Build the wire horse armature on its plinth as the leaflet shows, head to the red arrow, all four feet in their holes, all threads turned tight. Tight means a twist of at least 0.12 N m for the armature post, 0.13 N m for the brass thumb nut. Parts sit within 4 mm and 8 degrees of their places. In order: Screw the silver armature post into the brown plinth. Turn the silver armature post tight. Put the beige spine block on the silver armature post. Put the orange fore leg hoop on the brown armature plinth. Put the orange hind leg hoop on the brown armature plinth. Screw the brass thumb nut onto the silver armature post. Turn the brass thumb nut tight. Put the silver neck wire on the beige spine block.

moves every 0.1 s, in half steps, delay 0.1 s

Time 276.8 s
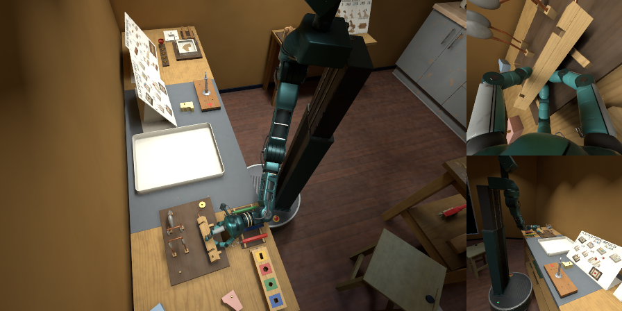C555 R493755321422554468550584520026t500469652i514508649m486508649e557707401

R500502500t500511496i498495498m502495498
Rt500504499i499498499m501498499
Rt500499500i500500499m499500500
Rt500499500i501501500m499501500
Rt500499500i502501500m498501500
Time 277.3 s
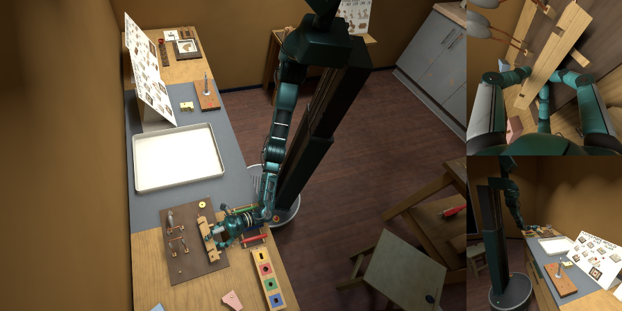C555 R493755321422554468550584520029t500467652i515509649m485509649e557707400

Rt500498499i503501500m497501500
Rt500495500i508505501m492505501
Rt500492500i516509503m485508503
Rt500494501m486508503
Rt500498500
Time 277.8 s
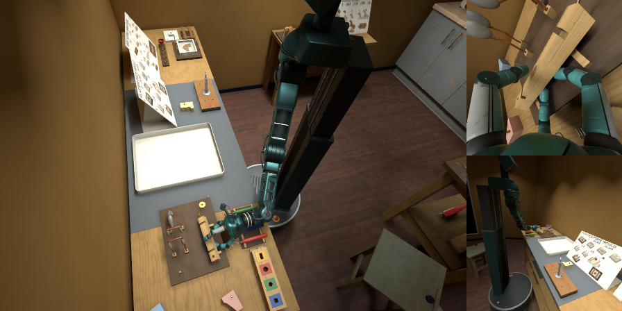C555 R493755321422554468550584520049t500460652i526515651m475515651e557707400

Rt500502500i504503501m495503501
R504500502t500503500
R508500504t500501500i503502501m498501500
R513498508502500499500m498501500
R516494508504500495500
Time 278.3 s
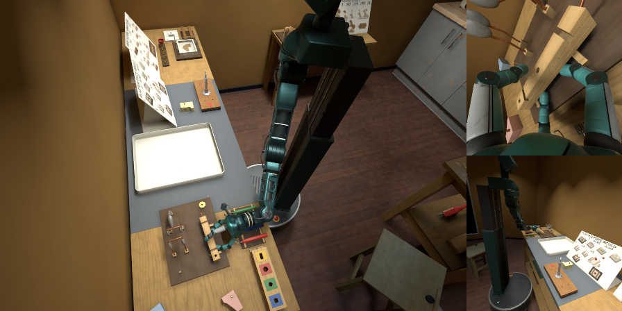C555 R494755322422554468550584520060t500461652i533519652m467519652e557708401

R512490506506500485500i502501500
R506484505509500478500i501500500
R501480504511500474500
R498476501512500469500i499500500
R494474499515500466500
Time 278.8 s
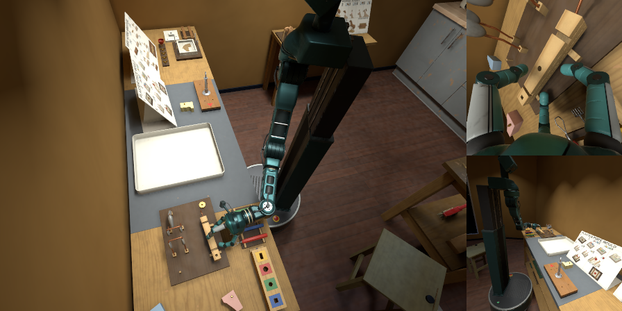C555 R496753324431567473562574526063t500461652i535520653m466520652e558712407

R491474502515500464500
R490472503517500460500
R487470500519500456500
R486468501520500453500
R486470501518500454500
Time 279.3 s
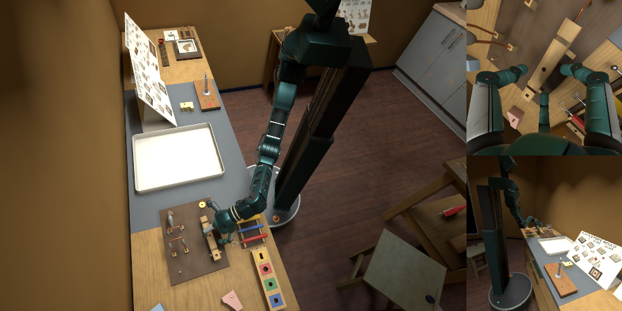C555 R494745324465593486586538535062t500460652i534520653m466520652e551707402

R490476500514500465500
R493484500509500476500
R497492502505500486500
hold
hold
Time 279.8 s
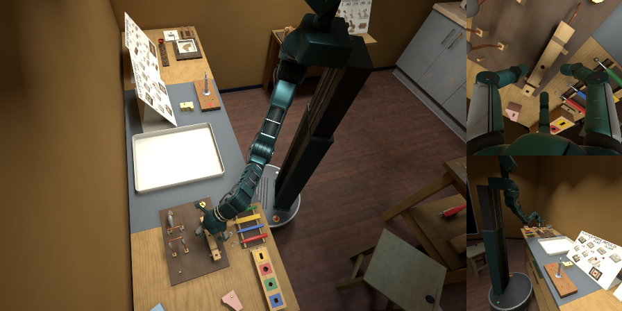C555 R493741325489599496592512538062t500460652i534520653m466520652e541697394

hold
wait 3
R500510500
R499524498t500502500i497499500m502499500
R497540500t500501500
R497548500t500506499i492495498m507496498
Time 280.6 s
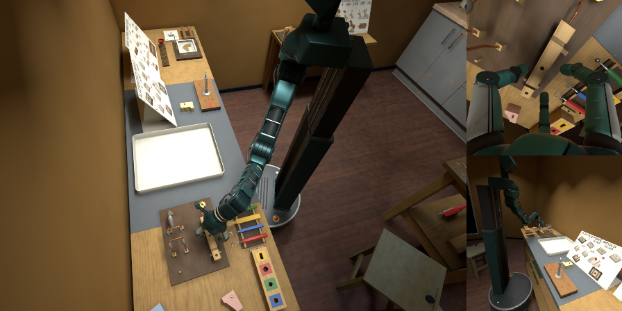C555 R493743324489599496592512538062t500461652i534519653m466519652e541697394

R498548501t500503500i498499500m502499500
R498538501t500505499i494497498m505497499
R500526500t500500501i502501501m499501501
R500514500
R500504500500500500500
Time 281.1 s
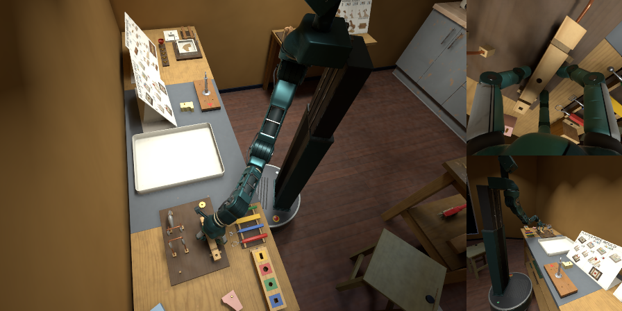C555 R492754325489599496592512537049t500466652i528516651m471517651e541697394

hold
hold
R500500500t500503500i497499500m502499500
Rt500506500i496497500m507496500
Rm508495500
Rt500506500i496497500m504498500
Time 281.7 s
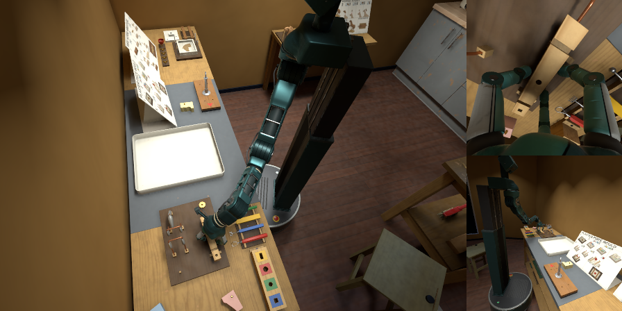C555 R492755325489599496592512537051t500466653i529517653m470517652e541697394

Rt500505500i496497500m503498500
Rt500502500i499499500m501500500
Rt500506497i494496497m507496497
Rt500511495i488493494m513492494
Rt500514494i485491493m516491493
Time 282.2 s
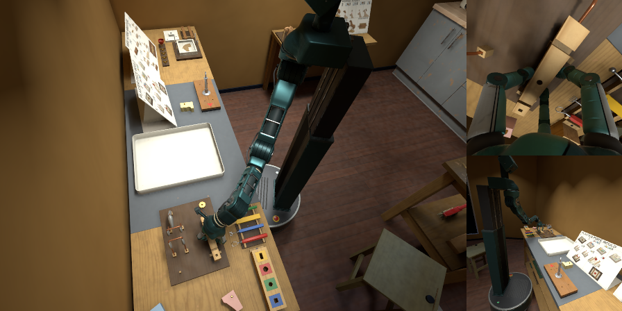C555 R492755324489599496592512537039t500472653i524514652m477513652e541697394

Ri488493495m512493495
Ri492495497m510494496
Ri494495498m508494497
Ri494495497m508494496
R500498500i494495497m507493496
R500492500i495494497m507493496
